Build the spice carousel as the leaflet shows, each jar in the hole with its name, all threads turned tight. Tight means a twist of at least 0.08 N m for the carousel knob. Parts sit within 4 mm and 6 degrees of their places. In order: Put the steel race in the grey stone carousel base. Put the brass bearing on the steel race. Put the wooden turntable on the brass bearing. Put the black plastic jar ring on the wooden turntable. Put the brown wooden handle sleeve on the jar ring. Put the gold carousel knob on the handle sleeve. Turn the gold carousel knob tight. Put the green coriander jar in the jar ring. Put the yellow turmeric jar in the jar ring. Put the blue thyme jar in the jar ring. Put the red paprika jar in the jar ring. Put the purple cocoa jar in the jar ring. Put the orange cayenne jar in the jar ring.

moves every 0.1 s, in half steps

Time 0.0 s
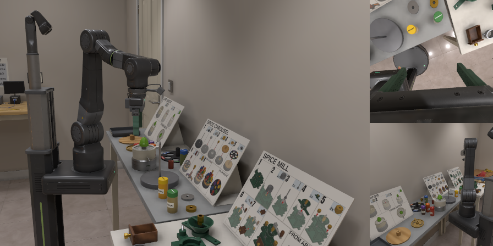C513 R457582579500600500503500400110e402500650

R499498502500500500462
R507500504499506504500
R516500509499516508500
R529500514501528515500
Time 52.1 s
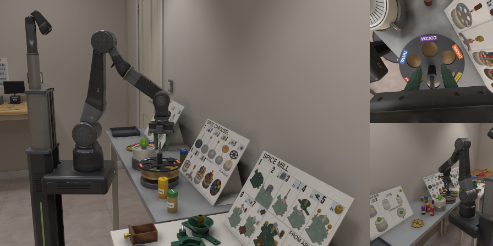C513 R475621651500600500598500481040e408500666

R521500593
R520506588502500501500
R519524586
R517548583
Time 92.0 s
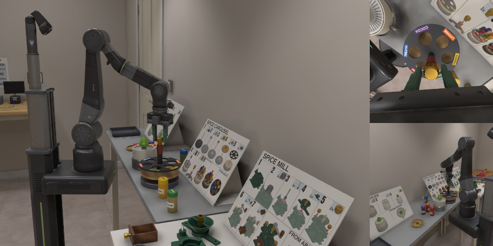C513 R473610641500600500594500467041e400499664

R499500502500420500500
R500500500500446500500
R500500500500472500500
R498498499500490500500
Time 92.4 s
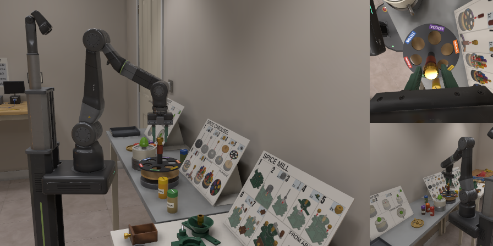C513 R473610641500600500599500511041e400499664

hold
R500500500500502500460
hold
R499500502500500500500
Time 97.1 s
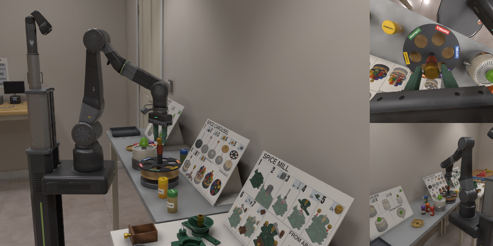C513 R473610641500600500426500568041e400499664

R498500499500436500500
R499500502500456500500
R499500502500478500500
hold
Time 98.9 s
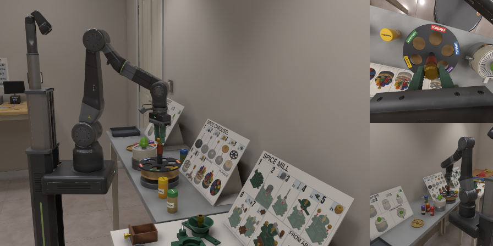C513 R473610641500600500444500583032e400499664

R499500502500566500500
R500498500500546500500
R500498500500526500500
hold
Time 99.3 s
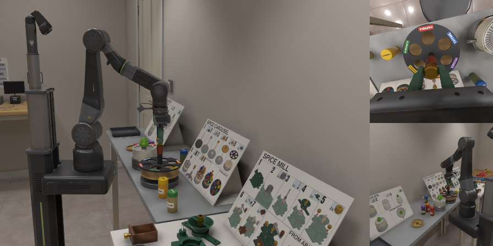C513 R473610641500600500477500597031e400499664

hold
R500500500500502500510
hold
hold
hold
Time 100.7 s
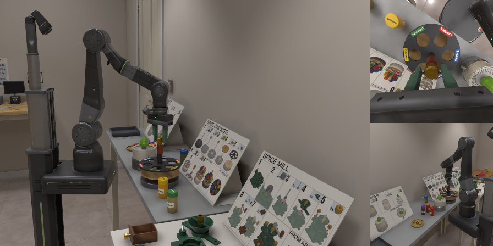C513 R473610641500600500412500548041e400499664

R497500501500398500500
R499500502500396500500
R500500500500396500500
R500500500500402500500
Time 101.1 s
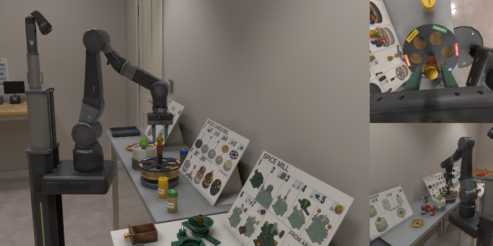C513 R473610641500600500404500470041e400499664

R498500499500422500500
R497498501500446500500
R499498502500472500500
R500500500500490500500
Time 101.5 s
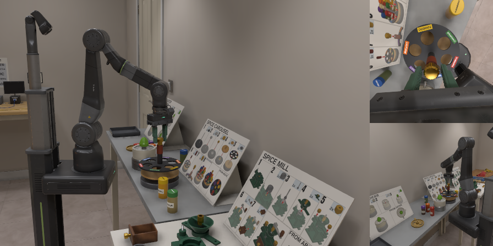C513 R473610641500600500425500434041e400499664

hold
R498500499500502500460
hold
hold
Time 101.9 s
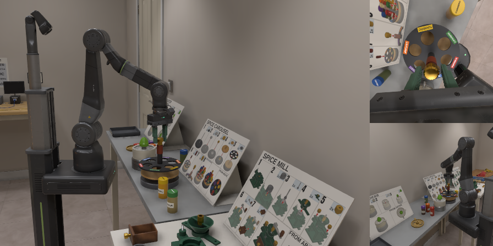C513 R473610641500600500426500432041e400499664

hold
hold
hold
R500498500500506500500
R500498500500534500500
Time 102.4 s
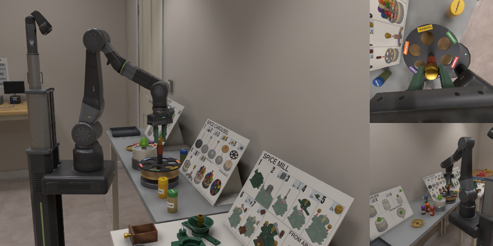C513 R473610641500600500423500436031e400499664

R500498500500570500500
R499498502500592500500
R499500502500602500500
R500500500500606500500
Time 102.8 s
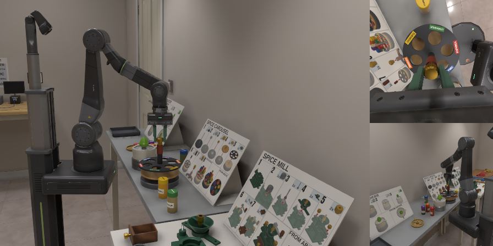C513 R473610641500600500400500490031e400499664

R500500500500606500500
R500500500498606499500
R500500500500606500500
R500500500500606500500
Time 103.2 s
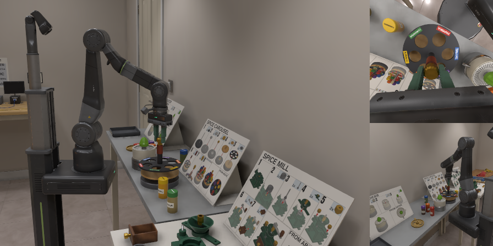C513 R473610641500600500423500564032e400499664

R500500500501602498500
R502500501501582498500
R500500500500556500500
R500500500499530502500
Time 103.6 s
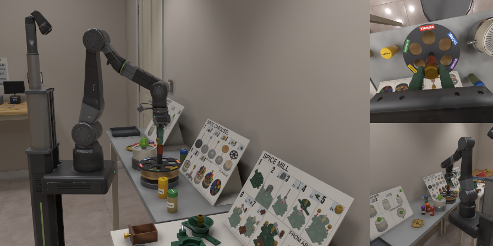C513 R473610641500600500474500596032e400499664

hold
hold
R500500500501502498511
hold
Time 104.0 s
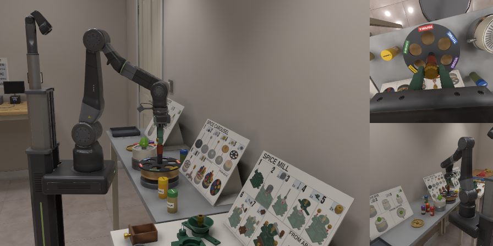C513 R473610641500600500478500598031e400499664

R500500500500500500500
hold
hold
hold
R498478499
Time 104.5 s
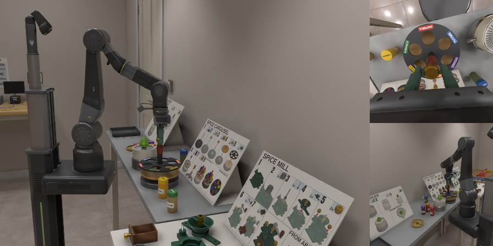C513 R473610641500600500478500598042e400499664

R500460494
R504456474
R510462451500498500500
R518470424500496500500
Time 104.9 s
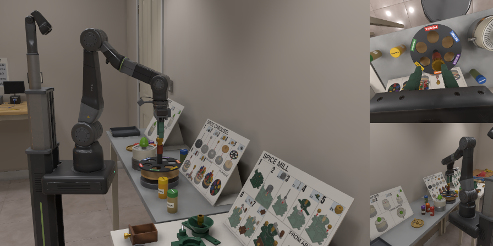C513 R474602637500600500478500597042e398499663

R523478402500496500514
R524484392498496499500
R524488392498494499500
R522496398499494502500
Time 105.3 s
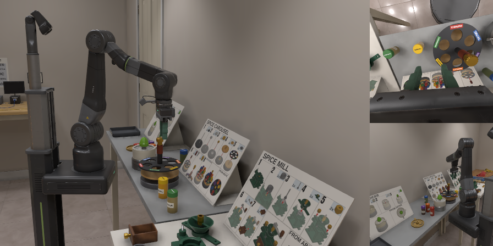C513 R480597613500600500474500596043e407501657

R521510402497496501500
R522532406498496499500
R521554410498496499500
R518570418498496499500
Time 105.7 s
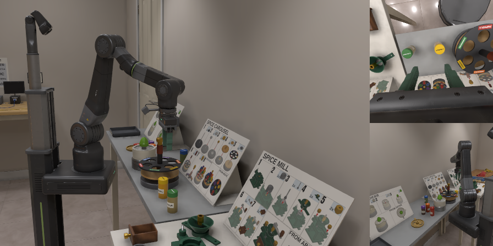C513 R484602594500600500471500596056e421506645

R516580425498496499500
R513584433498496499500
R513584439
R511574453499498497500
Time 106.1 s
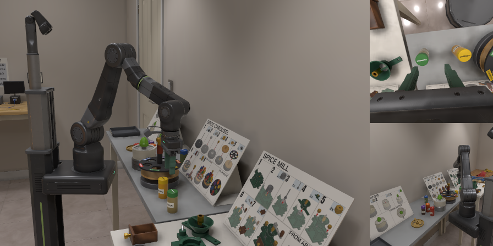C513 R488622575500600500468500595056e433515632

R507558465
R504536480
R501518490
R499506497
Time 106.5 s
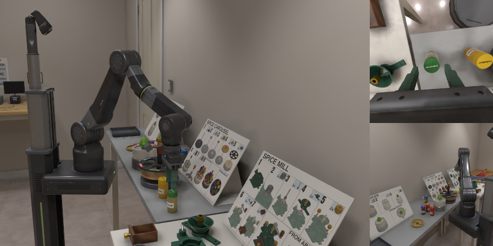C513 R489632569500600500467500595056e438520626

R499502502500498500500
R499498502
hold
hold
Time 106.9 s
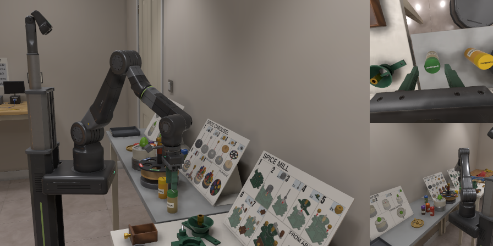C513 R489632569500600500467500594056e438521626

hold
R497498503
R496498505
hold
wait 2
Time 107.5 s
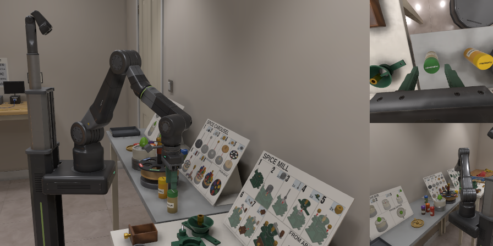C513 R489632569500600500467500594056e438520626

R501516503
R503534503
R501540503
R499534502
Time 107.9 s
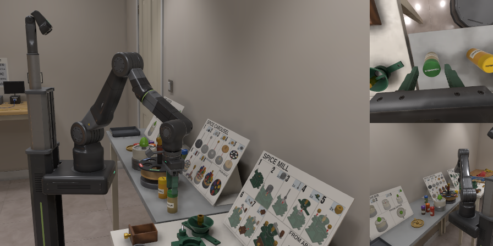C513 R490637570500600500467500594056e441523625

R497524501500502500500
R497514503
R497506503
hold
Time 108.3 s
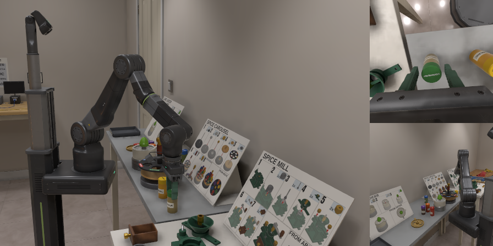C513 R490642570500600500467500595056e443525624

hold
R497498501500500500460
R497498501500500500460
R499498502500500500460
R499498502
hold
R497498501498500499460
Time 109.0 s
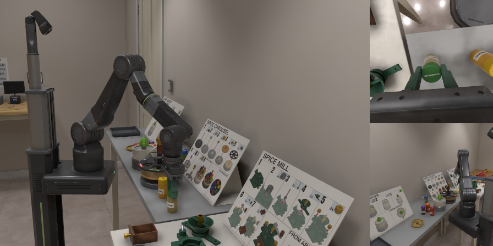C513 R490642570500600500467500595040e443525624

hold
hold
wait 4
R497478503500498500500
R496454507500496500500
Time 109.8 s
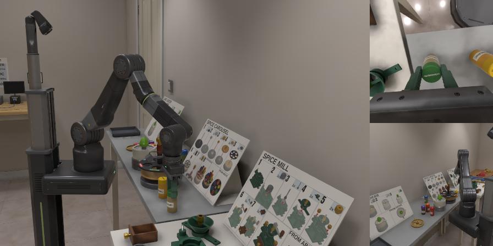C513 R490641570500600500467500594040e442524624

R491434520500490500500
R487420534500482500500
R483412545500476500500
R480408555502472501500
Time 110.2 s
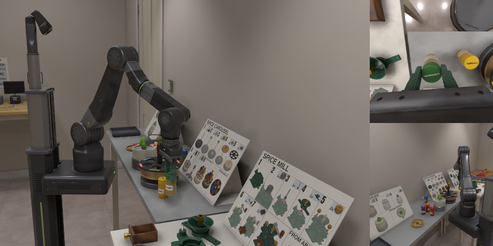C513 R487624576500600499455501589040e433515632

R478412562502468501500
R477418566500466500500
R472434575500462500500
R469452583502456501500
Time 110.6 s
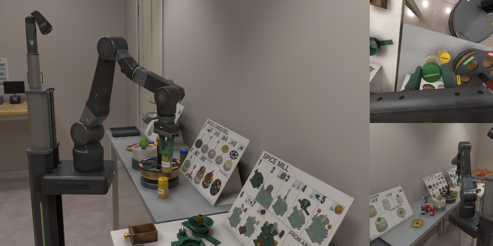C513 R482607591500600500433500574040e420506645

R467474588502452501500
R467490595500450500500
R466498598500450500500
R466498594502452501500
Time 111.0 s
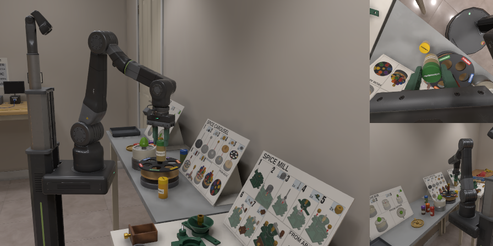C513 R476604611500600500410500544040e408501656

R470498579502458501500
R478498560500468500500
R487498540500480500500
R493498521502488501500
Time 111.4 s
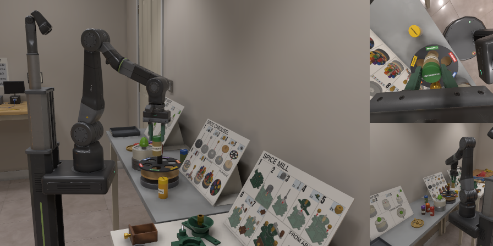C513 R471604625500600499402500520040e399499661

R495500509
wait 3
R500498500
hold
R501500498
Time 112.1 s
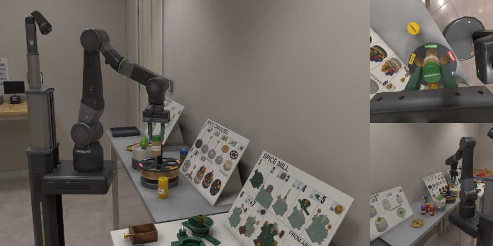C513 R470604626499600500402499518040e399499661

hold
hold
R499498502
hold
R499502502
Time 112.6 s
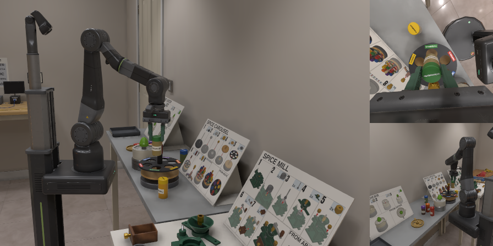C513 R471604626500600500402499518040e399499661

R497522501
R497544503
R499556504498500499500
R499556504
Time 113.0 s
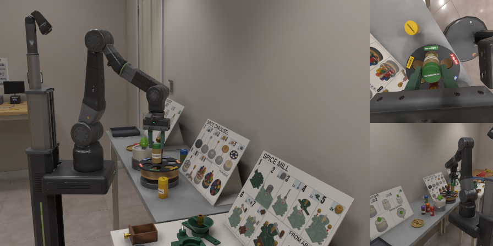C513 R470614626500600500402500518040e404500660

R497548501
R498536499501500498500
R497538501
R497544501
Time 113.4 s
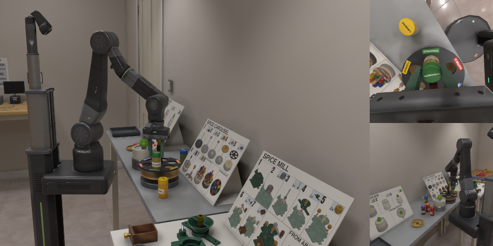C513 R470624626500600500402500518040e410501659

R499536502
R500522500
hold
hold
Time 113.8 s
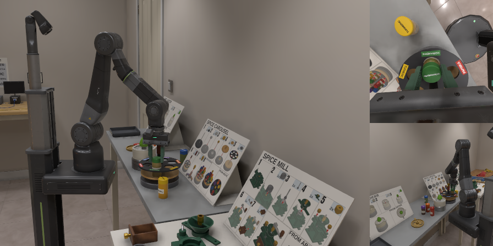C513 R470628626500600500402500518040e415502657

R497498501
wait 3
R500500500500500500510
R500500500500500500509
hold
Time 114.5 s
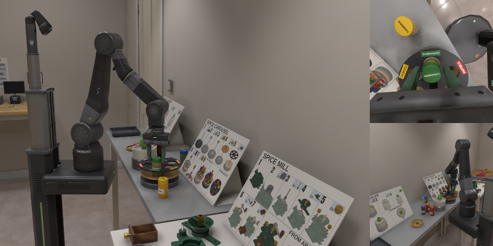C513 R470629626500600500402500518050e415502657

hold
hold
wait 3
R498480499500498500500
R499464496500494500500
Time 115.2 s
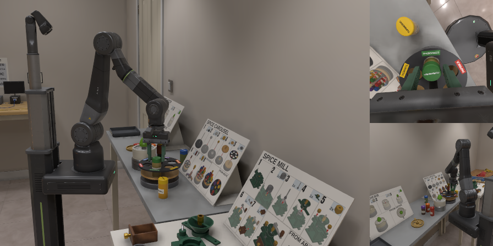C513 R470626626500600500401500517049e414502658

R504470487500482500500
R510484474500470500507
R515494461500456500500
R517498453500444500500
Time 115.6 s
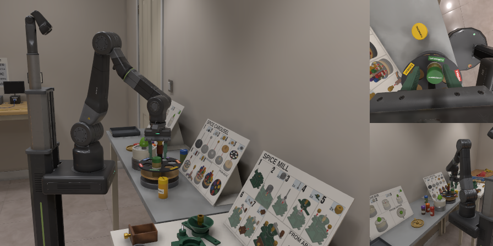C513 R473623619500600500401500489056e413502656

R518502449500440500500
R518506449500438500500
R518518449498438499500
R518530449498440499500
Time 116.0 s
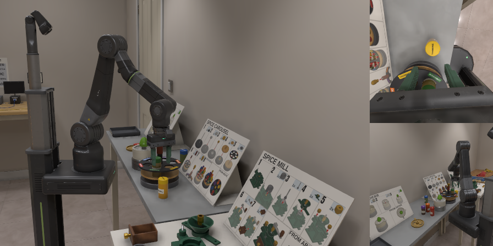C513 R477625609500600500413500450056e421505650

R515534459500450500500
R512532468500462500500
R507522479498474499500
R503512490498486499500
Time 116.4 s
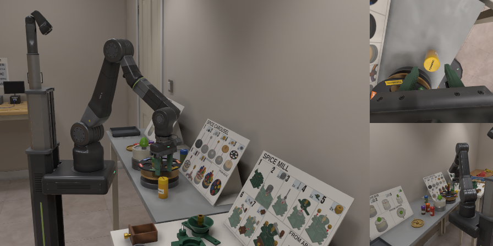C513 R480632601500600500434500425056e428509644

R501504498498494499500
hold
R497498501500500500500
hold
R497502501
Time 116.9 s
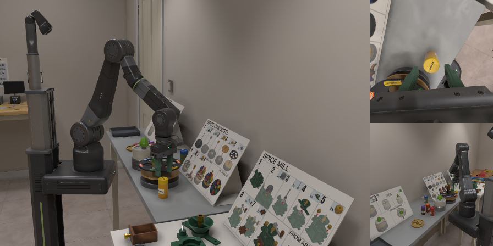C513 R480632601500600500435500424056e429510644

R499516502
R499530502
R497536501
R497534501
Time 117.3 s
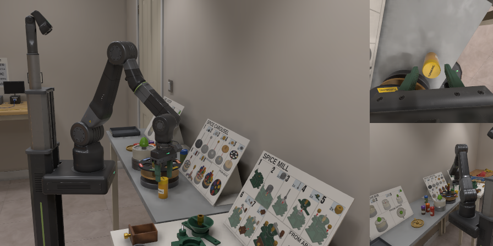C513 R480638601500600500435500424056e432512642

R497524501
R499514502
hold
R497500501
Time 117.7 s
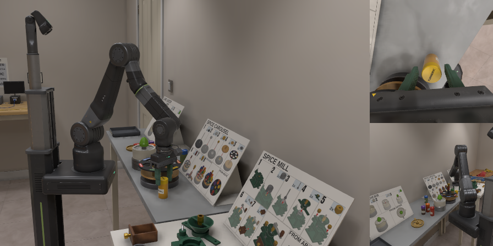C513 R480642601500600500435500424056e435513641

R497498501501500498460
R499498502501500498460
R499498502500500500460
hold
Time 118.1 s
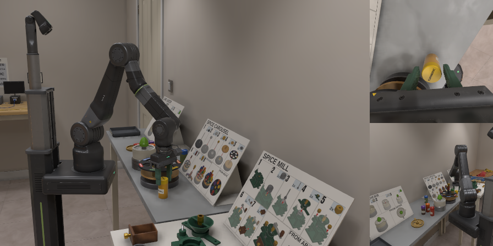C513 R480642601500600500435500424051e435513641

R497498501500500500460
R497498501500500500490
R497498501500500500490
R497498501500500500490
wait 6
R497498503
hold
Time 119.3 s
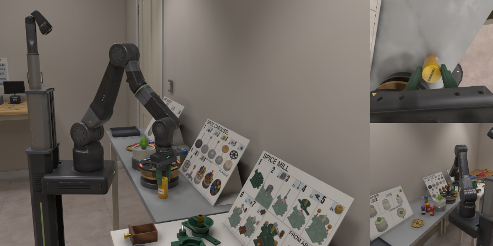C513 R480642601500600501435500424040e435513641

hold
hold
R499476502
R498450506
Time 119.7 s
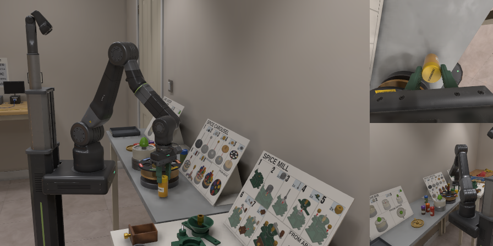C513 R480640601500600501435500424040e433512641

R498428512
R500412519
R502400528
R502394532
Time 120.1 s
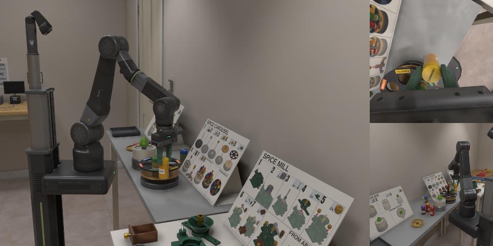C513 R480619606500600500435500424040e422506648

R503396537
R506402540500500500500
R505424544
R506452546
